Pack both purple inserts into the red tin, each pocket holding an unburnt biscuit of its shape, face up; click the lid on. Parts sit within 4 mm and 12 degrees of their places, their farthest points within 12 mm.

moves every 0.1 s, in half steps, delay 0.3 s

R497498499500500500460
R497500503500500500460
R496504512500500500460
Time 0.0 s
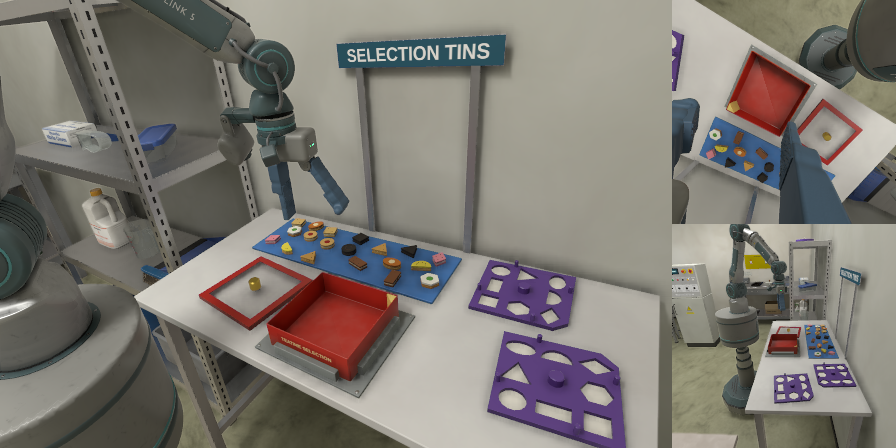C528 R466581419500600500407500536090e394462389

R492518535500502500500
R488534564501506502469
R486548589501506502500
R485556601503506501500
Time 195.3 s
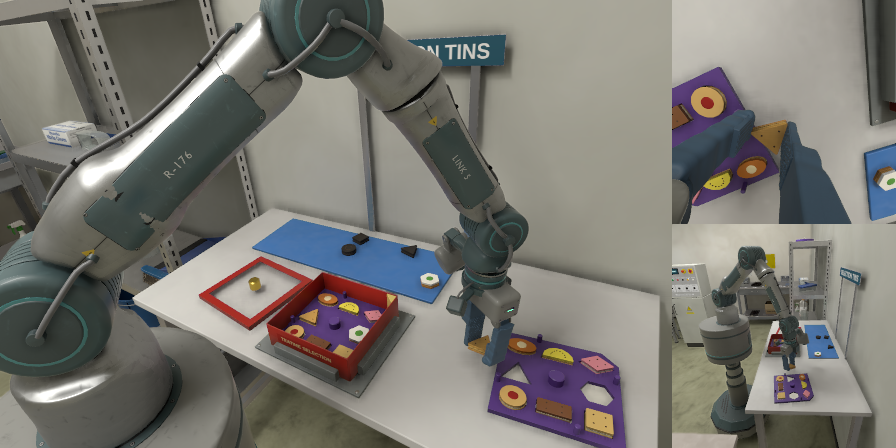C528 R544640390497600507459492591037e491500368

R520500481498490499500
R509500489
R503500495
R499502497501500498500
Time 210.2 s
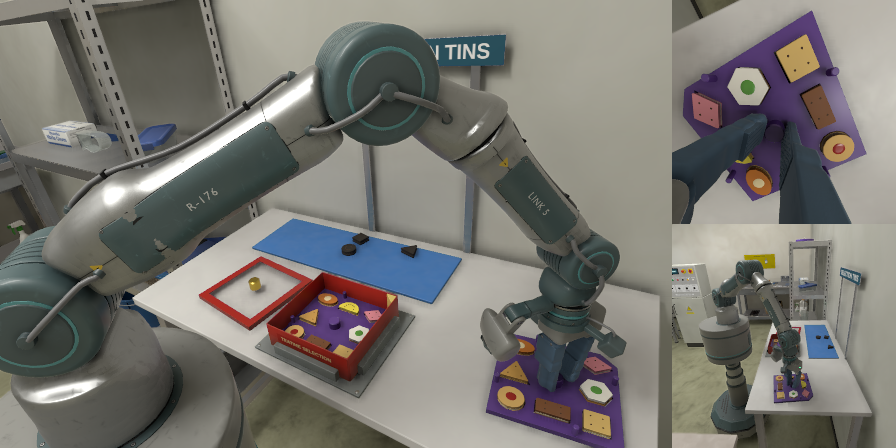C528 R569646372500600500405500468023e502515359

hold
R498488499
R498478499
R496456501
R489436502
R468426512500502500500
R442430522
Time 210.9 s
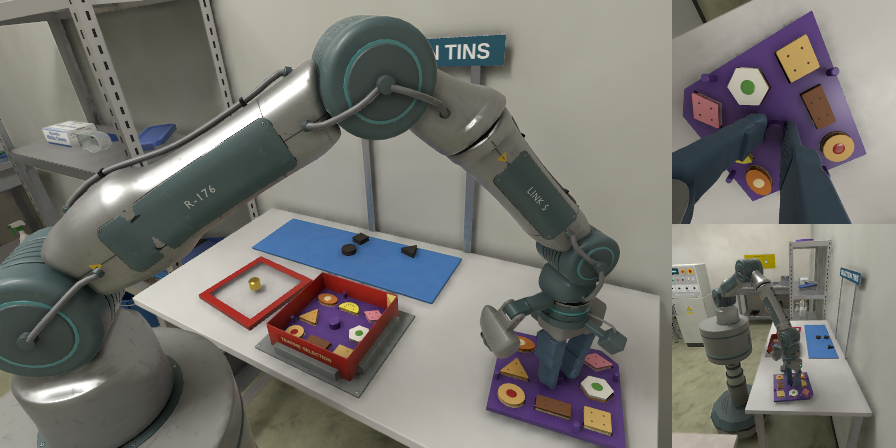C528 R568643372500600500405500468023e501513359

R422442533498504499500
R410454537
R403472540499504502500
R404486539501504503500
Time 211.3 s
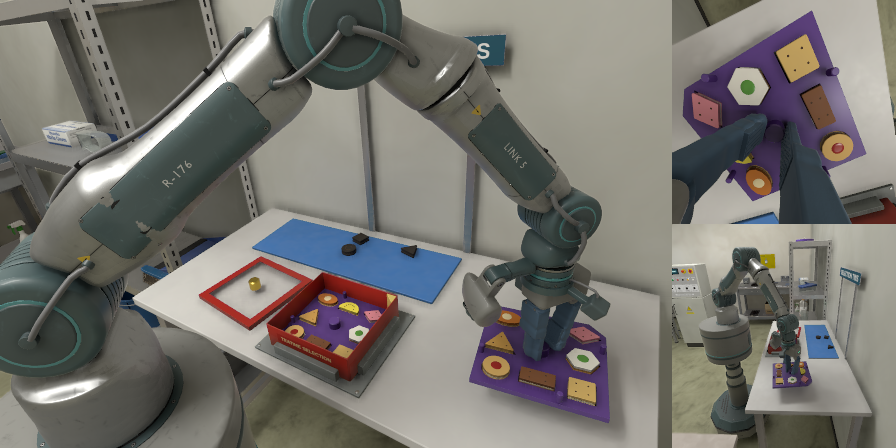C528 R560629376501600500405501469023e493501360

R404494540501504502500
R403496540
R403496541499504502500
R404496539
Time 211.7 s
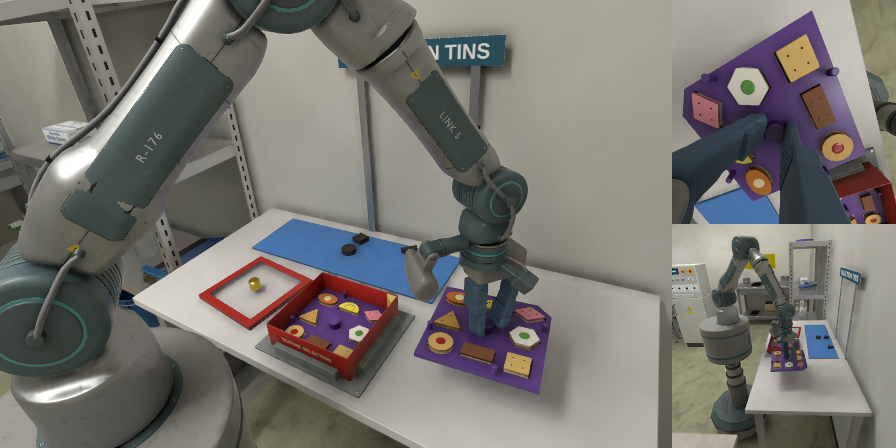C528 R540625385501600500404501472023e482489365

R404496540502504501500
R402496541502504501500
R403496539
R406498541500504502500
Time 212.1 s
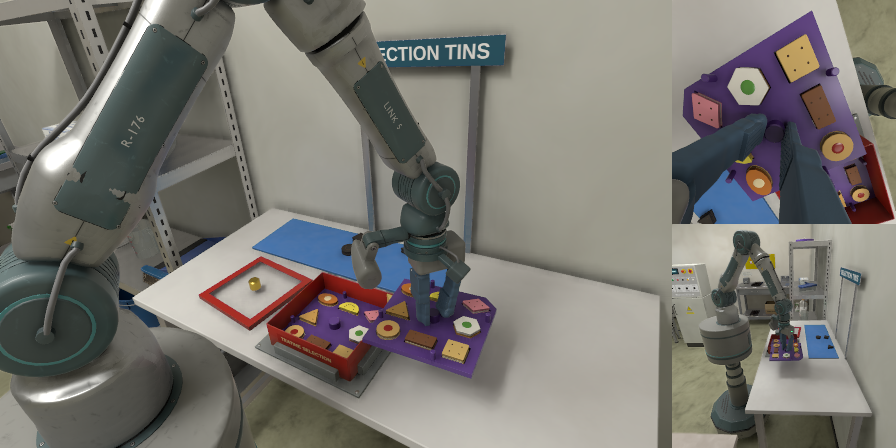C528 R520625394501600499403501475023e472482370

R406498539
R409498536502504500500
R423500532
R437504525500502502500
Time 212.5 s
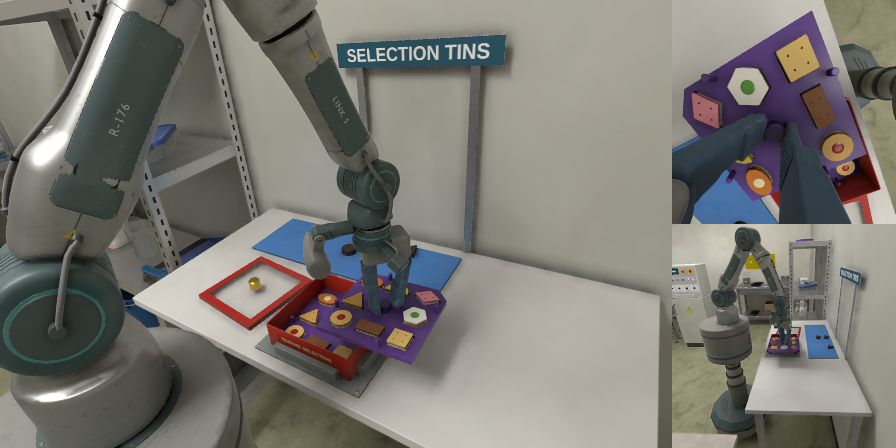C528 R499625403501600499402501478023e462477376

R457506517500502502500
R473506511
R487504503
R494502501
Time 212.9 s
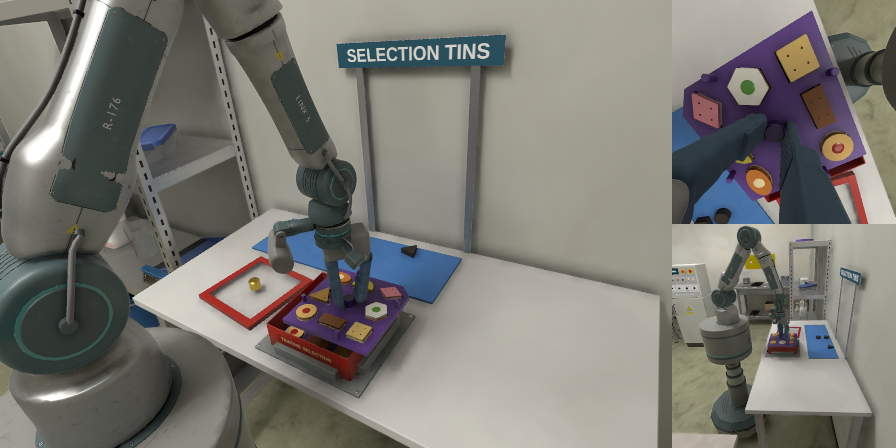C528 R484626409501600499402501480023e454475381

hold
hold
hold
R494498501
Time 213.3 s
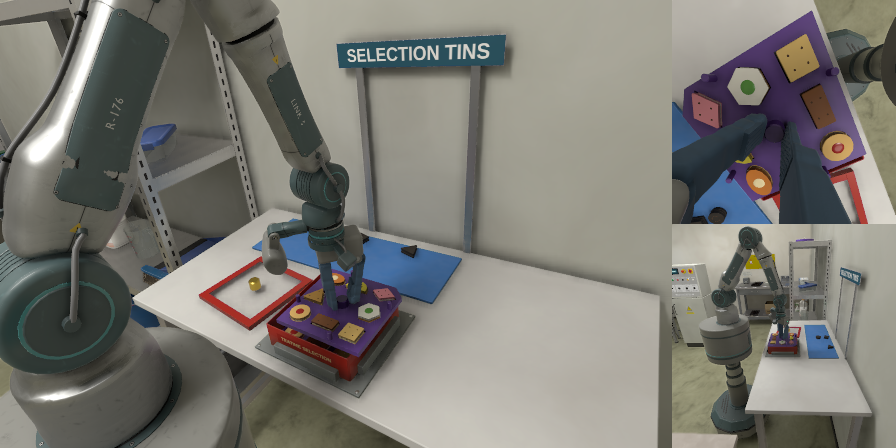C528 R482627411500600500402500480023e453476383

R487498505
R479500512
R474500515
R479502512
R484504507
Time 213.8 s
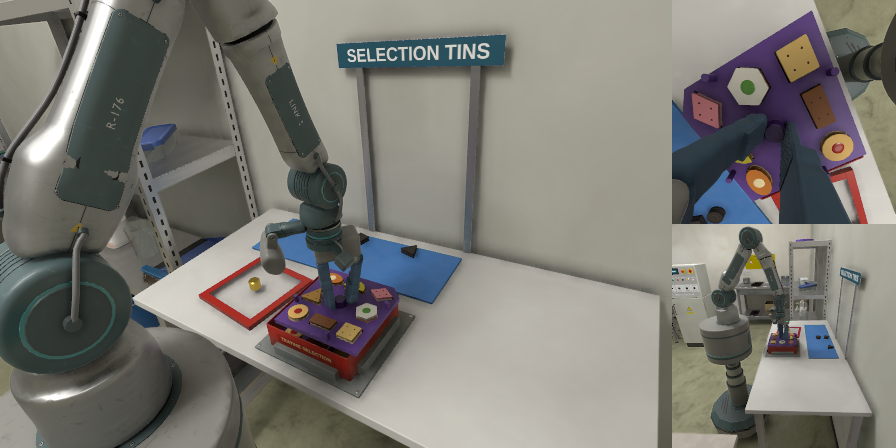C528 R480627412500600500402500480023e453476384

R491508502
R496508501
R498508500
R498508500
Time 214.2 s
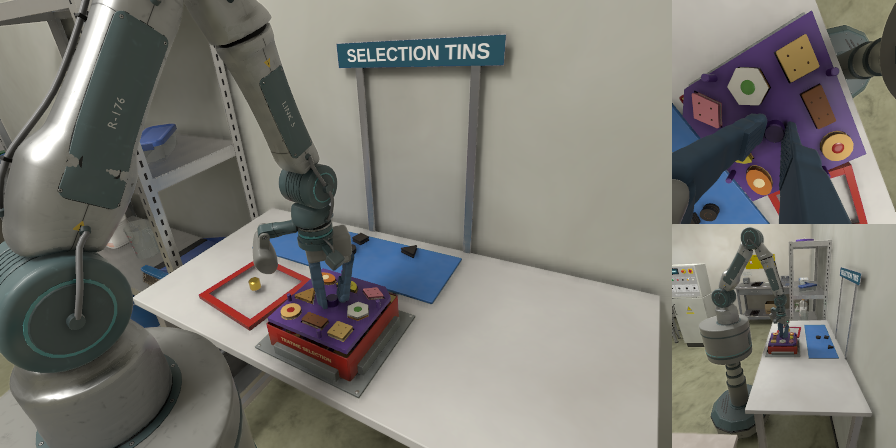C528 R476629414500600500402500480023e451477387

R498506498
R498502500
hold
R498498500
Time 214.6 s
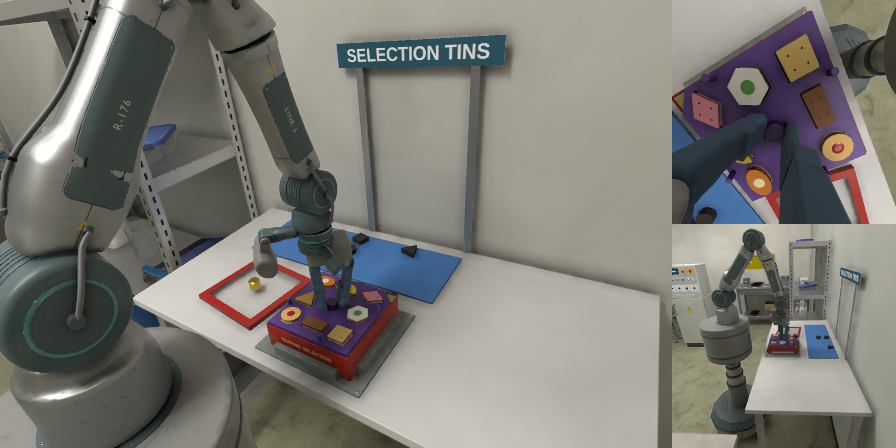C528 R476631414500600500402500480023e453478388

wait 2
R498500500
R498504500
R498512500
R498518500
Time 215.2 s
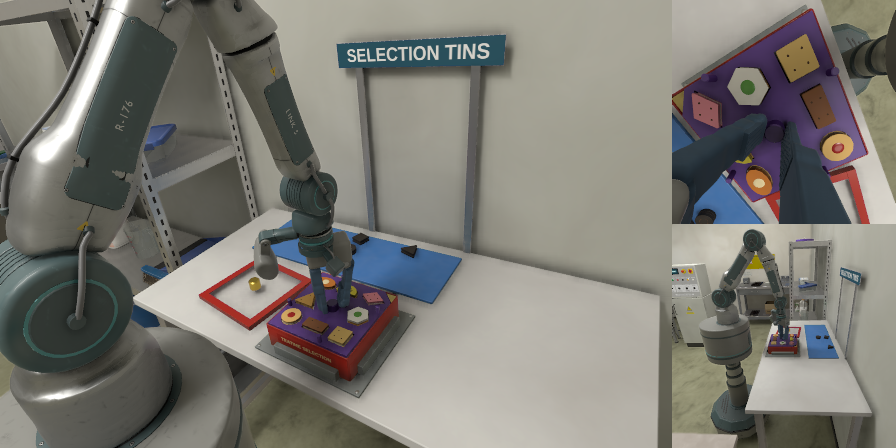C528 R476632414500600500402500480023e453479389

R496518499
R498512498
R498506498
R498502498
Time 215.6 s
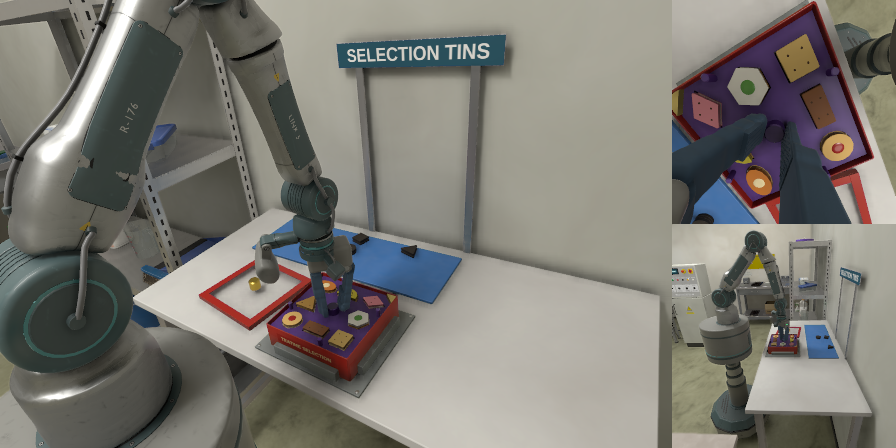C528 R476635415500600500402500480023e455481391

hold
hold
hold
R498498500500500500510
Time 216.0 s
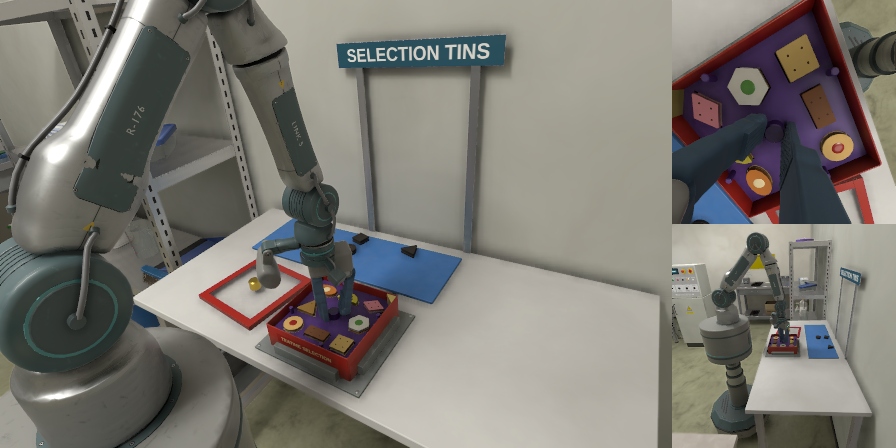C528 R476637415500600500402500480023e456483392

R498498500500500500509
hold
hold
R496494497
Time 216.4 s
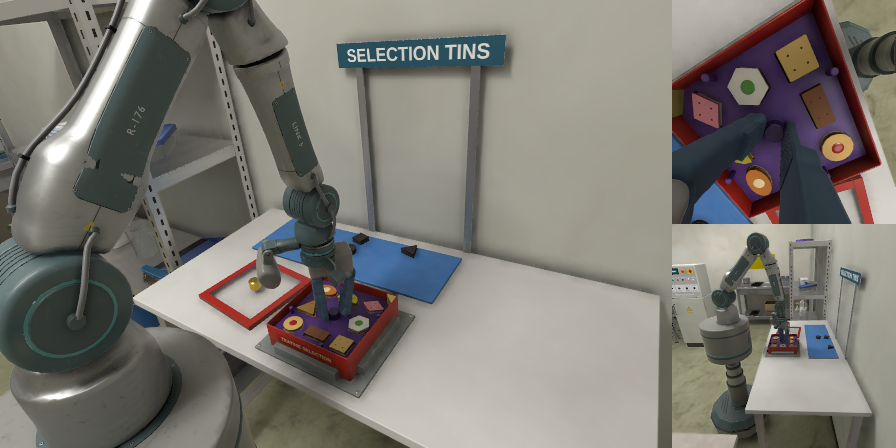C528 R476637415500600500402500480031e456483392

R493484496
R492472498
R496462499
R496464501
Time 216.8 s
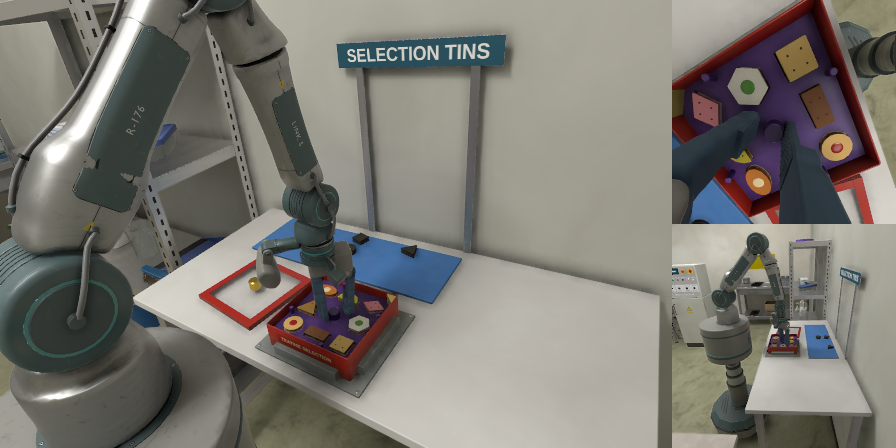C528 R476637414500600500402500480032e456483392

R493474503
R481486514500500500505
R461494531500502500500
R439498549
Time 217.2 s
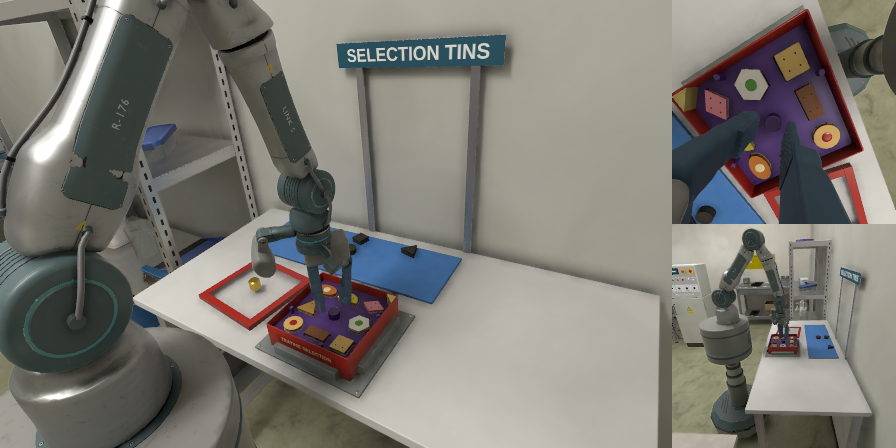C528 R475630415500600500402500480032e452478388

R423502560500504500500
R416506567500504500500
R415510568502504500500
R413512568502504500500
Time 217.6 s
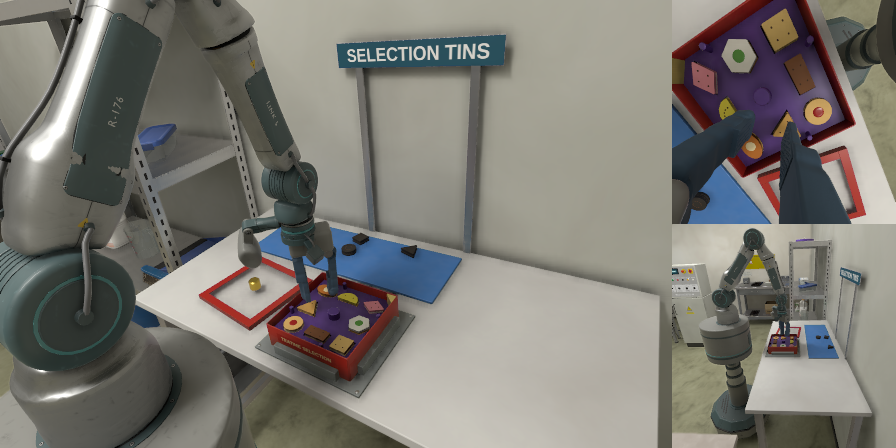C528 R466629423500600500402500481037e446477391

R413512569502504500500
R414512569502504502500
R417512566502504502500
R427512560502504502500
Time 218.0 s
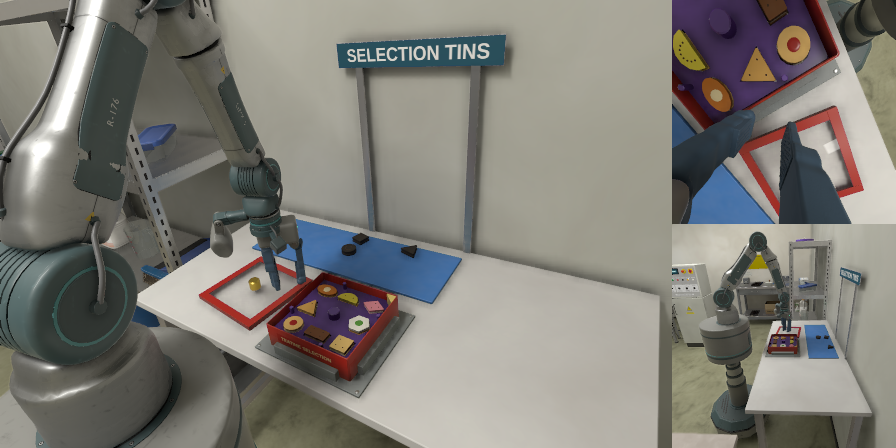C528 R448632438501600500401501485037e435480401

R439510550
R455508536502502502500
R471506523
R485504510
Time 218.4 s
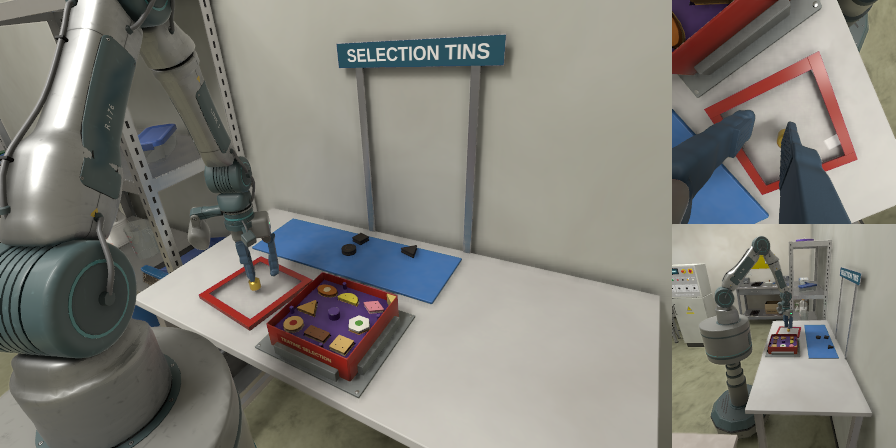C528 R431635452501600500401501488037e424484410

R494500503
R498498500500502500500
R500498498
hold
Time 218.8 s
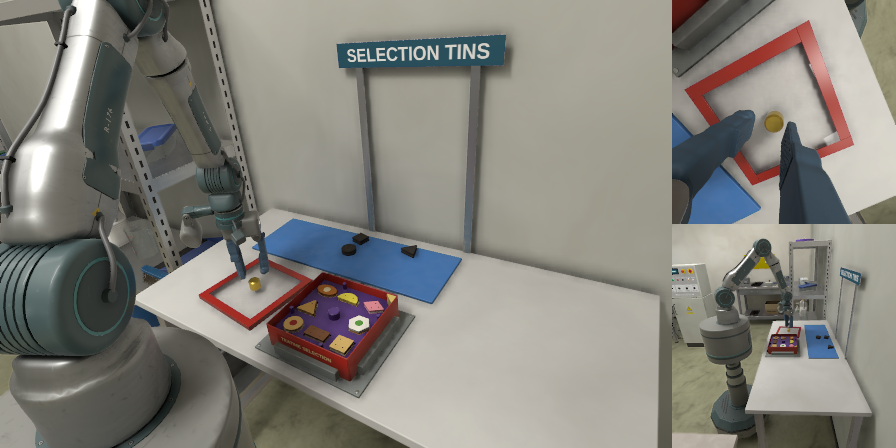C528 R425636457500600500401500488037e420487413

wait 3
R502498496
R504498496
hold
hold
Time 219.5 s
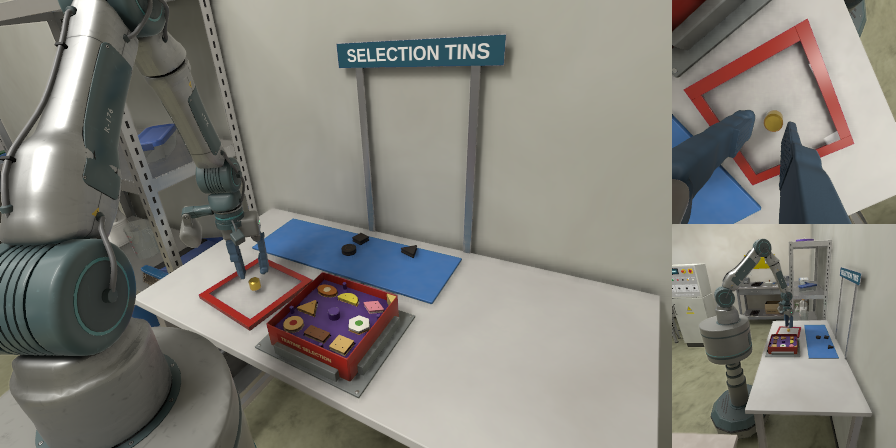C528 R425636457500600500401500489037e420487414

hold
R498508498
R498520498500498500500
R498528498
R498532498
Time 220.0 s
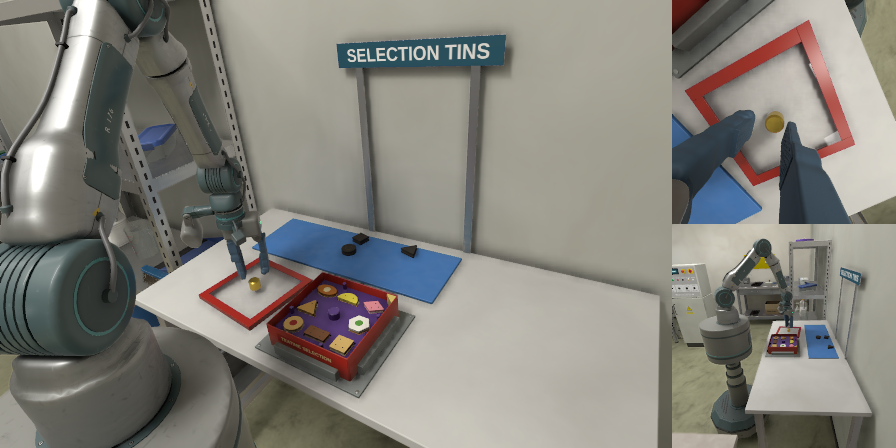C528 R426636457500600500401500489037e420487414

R500526498
R500518498
R500508498
R500502498
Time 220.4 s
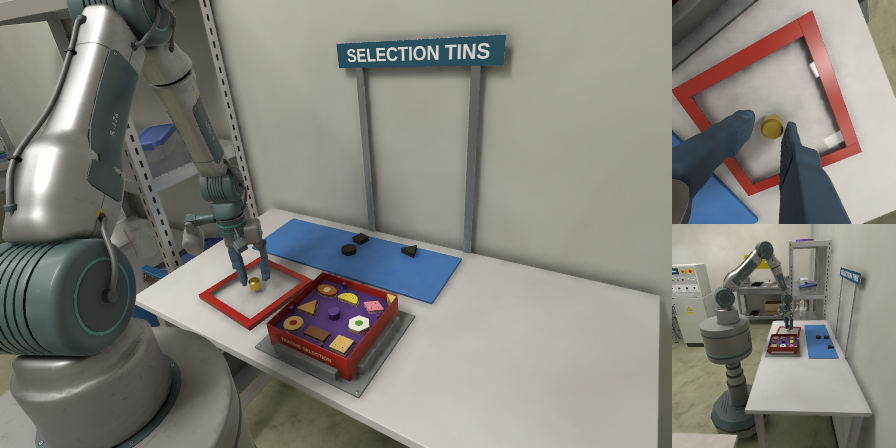C528 R425642456500600500401500488037e420491417

hold
R500498498502500500483
hold
hold
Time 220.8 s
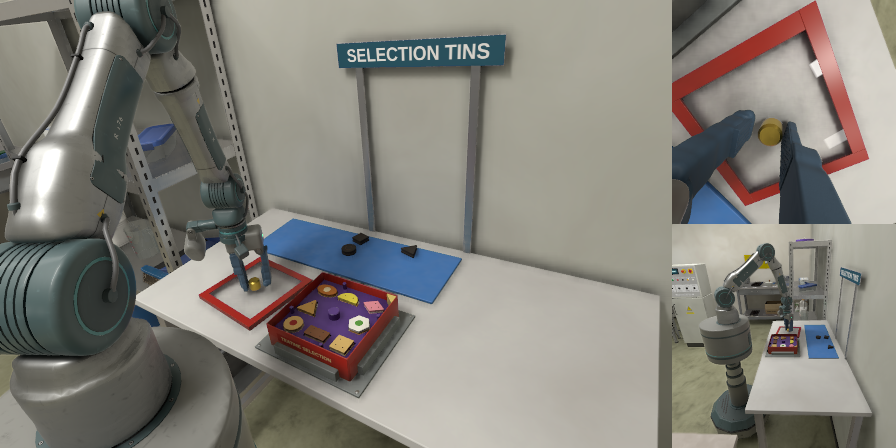C528 R425645456500600500401500488037e420494419

hold
hold
hold
hold
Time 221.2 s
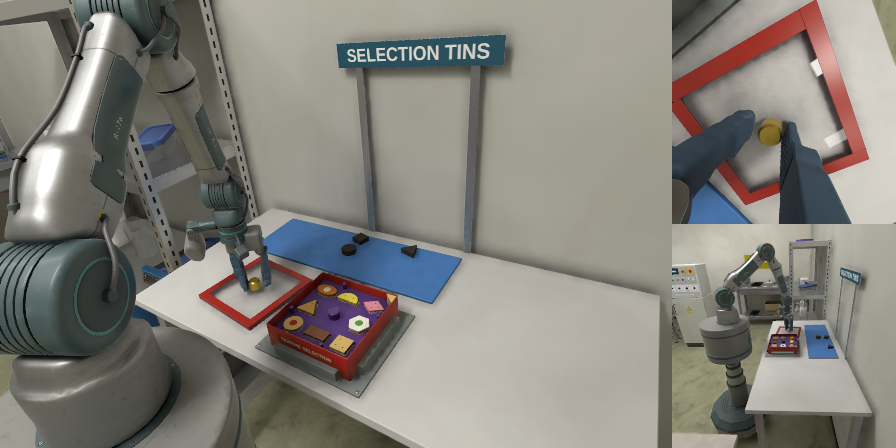C528 R425645456500600500401500488037e420493419

hold
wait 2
R500488498
R500476498
R500456498
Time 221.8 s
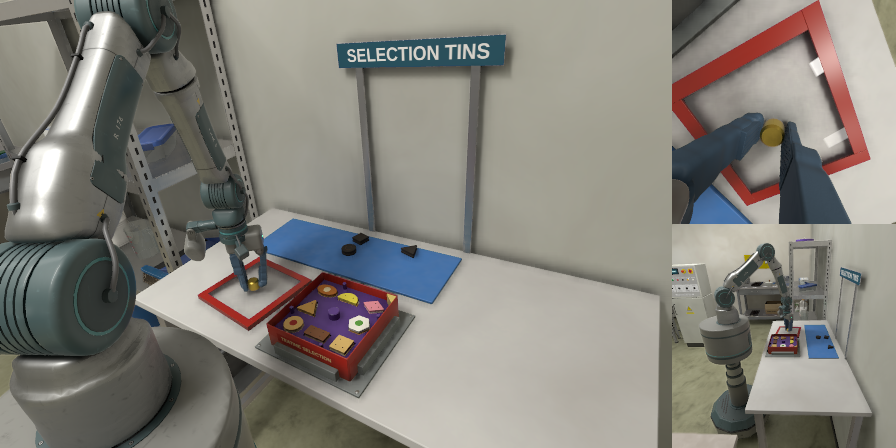C528 R425645456500600500401500488027e420493419

R502440496
R507432493
R516432488
R535442474498498500500
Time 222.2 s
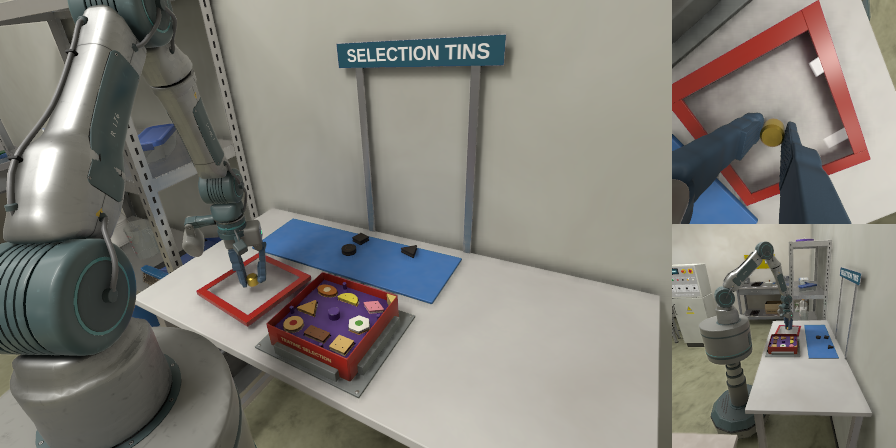C528 R425642456500600501401500488027e420490416

R557456459498496500500
R573474447500494500500
R578488442500494500500
R579494443500496500500
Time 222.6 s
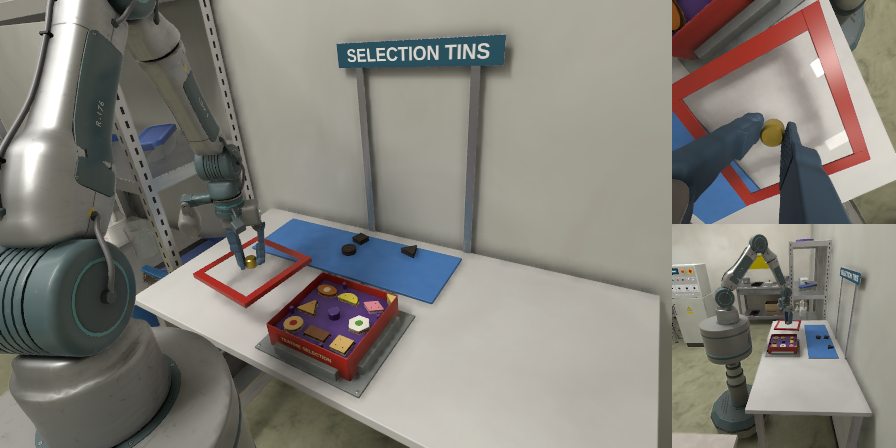C528 R428628455500600501401500488027e421481406

R580498442498496500500
R580498442498494498500
R579498442500494498500
R576498443500494498500
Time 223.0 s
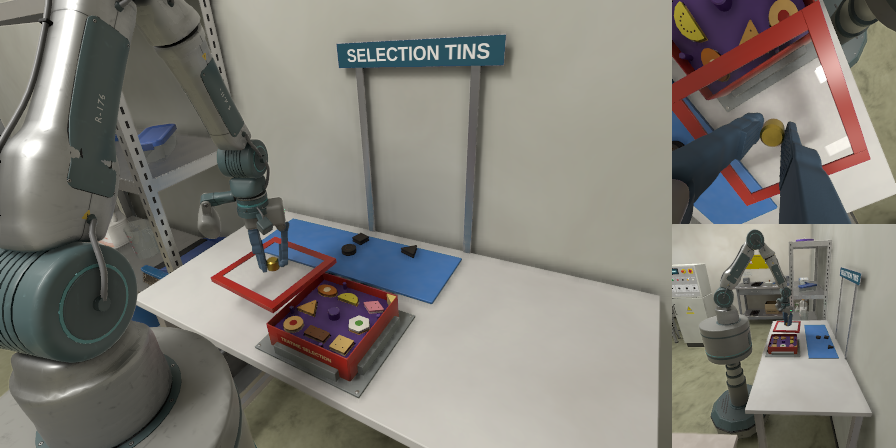C528 R445624442499600501401499484027e430476398

R574500445
R565502452498496498500
R551506462
R532506474498498498500
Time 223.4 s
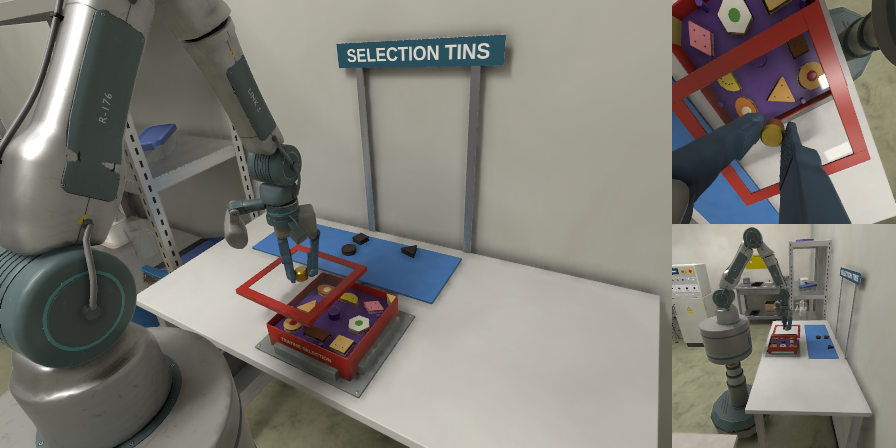C528 R462624430499600501402499479027e440475392

R520506484
R508504492
R501502496
R498500500
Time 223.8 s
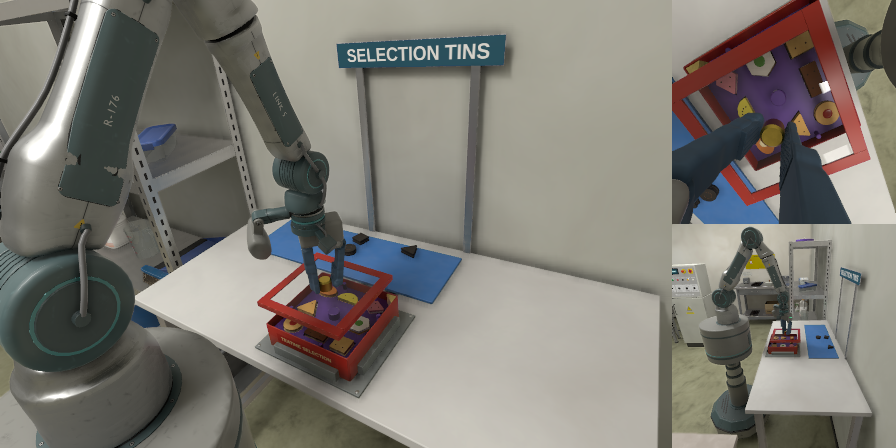C528 R473625422500600501403500478027e447476388

hold
R498498500
hold
hold
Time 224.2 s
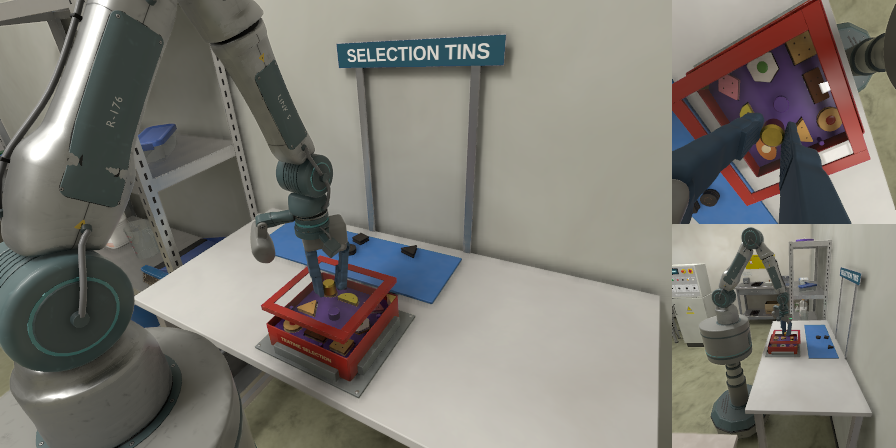C528 R475626421500600500403500477027e449476388

hold
hold
R496498499
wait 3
R499498494
R499498485500498500500
R502500476
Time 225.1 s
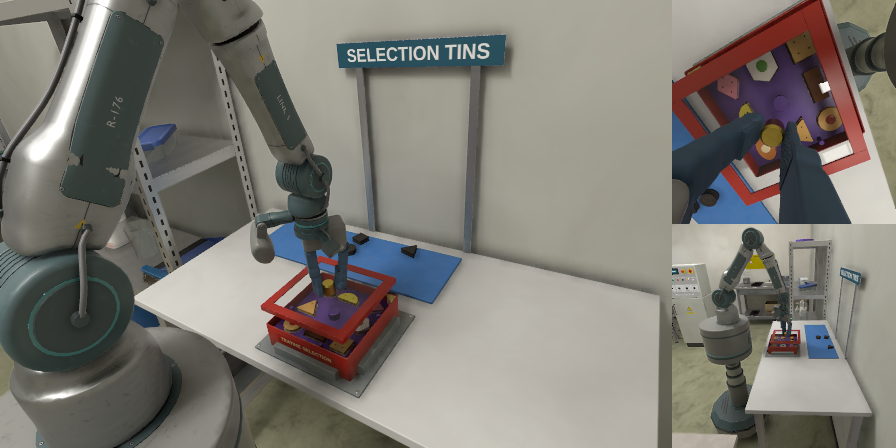C528 R475627421500600500403500477027e448476389

R505502472
R504504476
R502506482
R500510490
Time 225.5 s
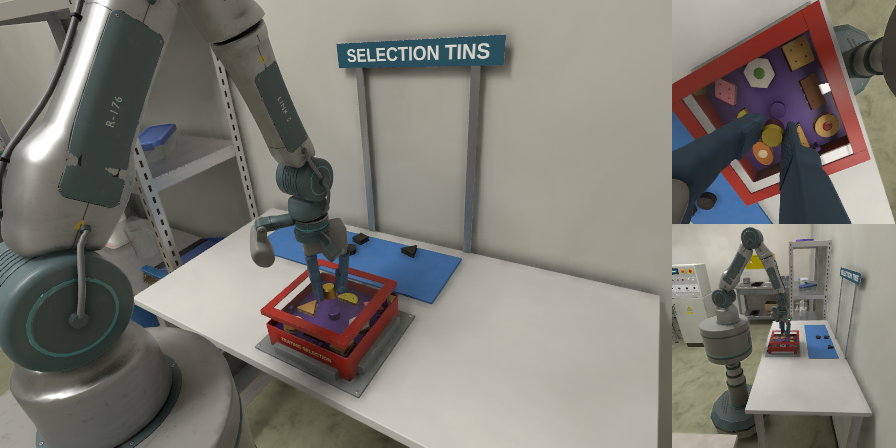C528 R475627417500600500403500476027e449476387

R499512496
R499512498
R499510498
R498508500
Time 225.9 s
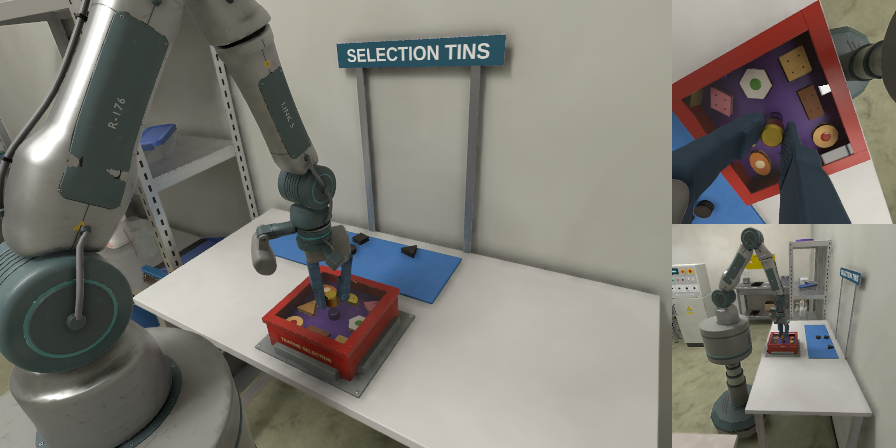C528 R476629414500600500403500476027e451477387

R498504500
hold
hold
hold
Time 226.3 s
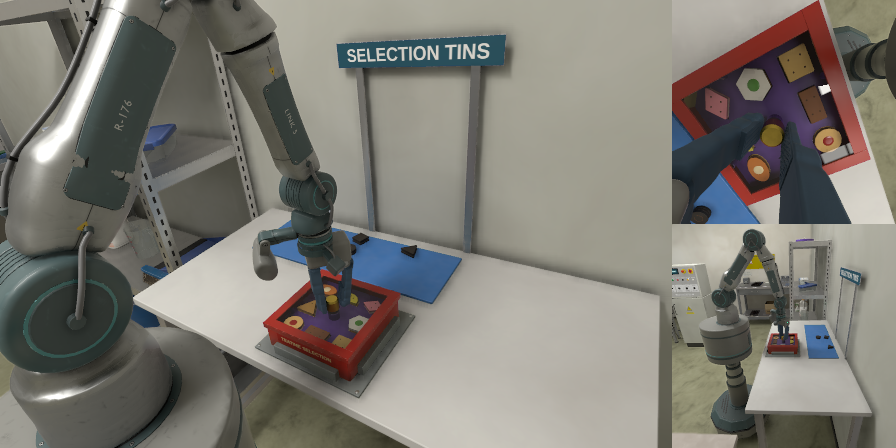C528 R476632414500600500403500476027e453479389

hold
R498506500
R498512500
R498520500
R498526500
R499528498
R498528500
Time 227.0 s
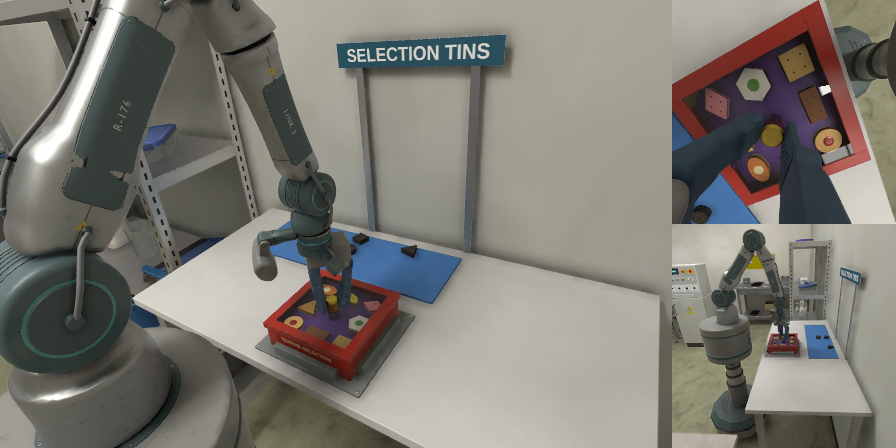C528 R476632414501600500403501476027e453479389

hold
R498528500
hold
hold
R498522500
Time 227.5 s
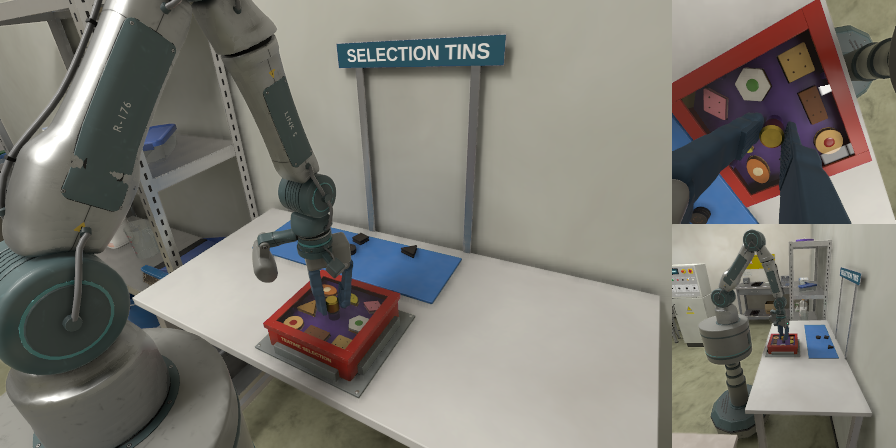C528 R476633414501600500403501476027e454480390

R498514500
R498508500
R498502500
R499498498500498500504
R499494498
hold
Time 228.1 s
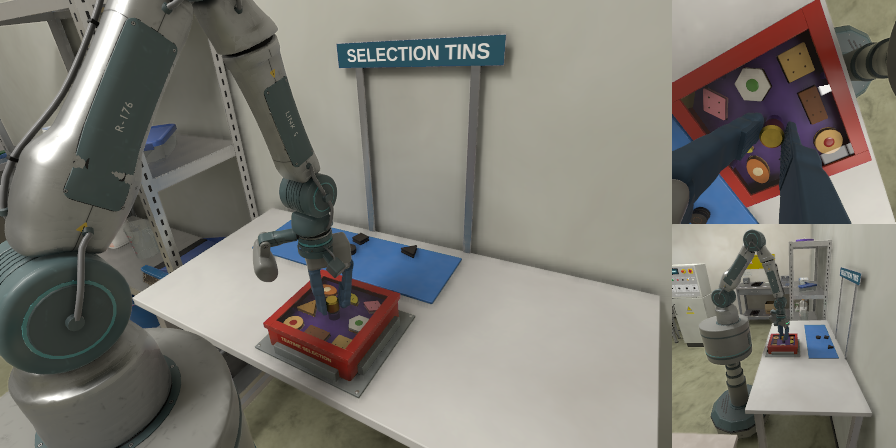C528 R476633414500600500403500476027e453479390

hold
hold
hold
R498496500500500498517
R498498500
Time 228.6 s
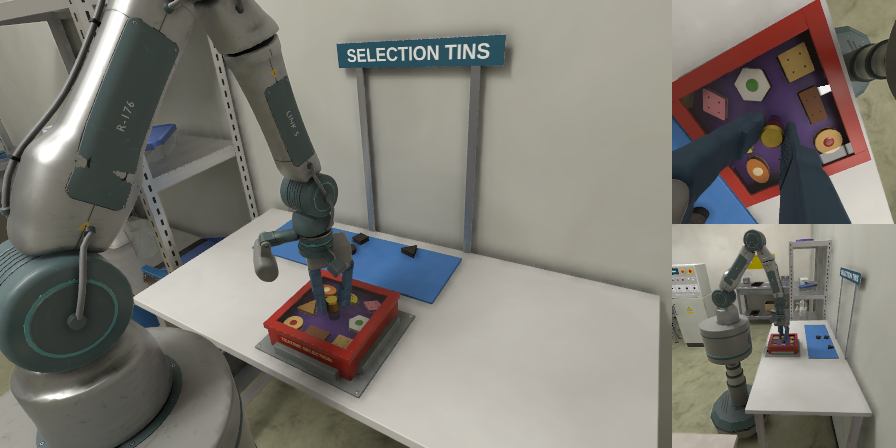C528 R476632414499600500403499475027e453479389

hold
hold
hold
hold
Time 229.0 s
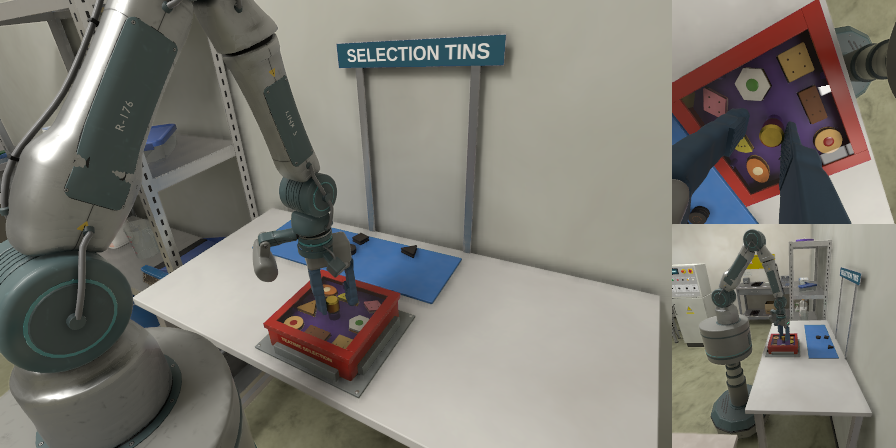C528 R476632414500600500403500476044e453479389

R497496497
R497488497
R494470499
R492452498
R492438498
R496428499
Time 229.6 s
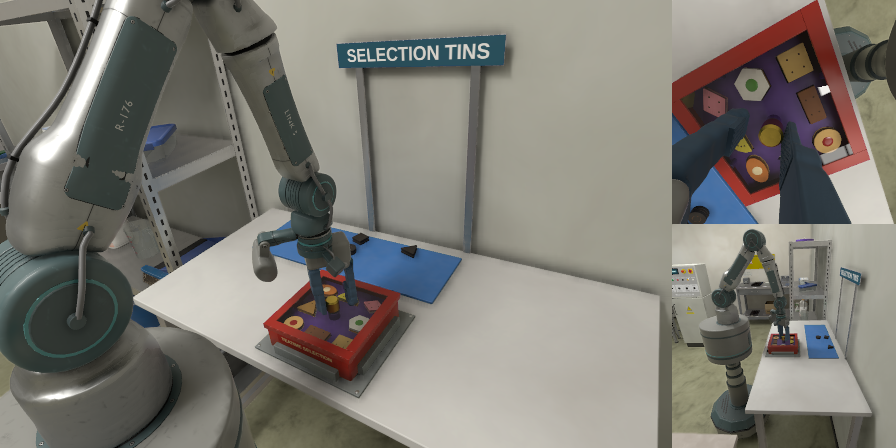C528 R476632414500600500403500475044e453478389

R498424500
R499428498
R499440498
R498456500
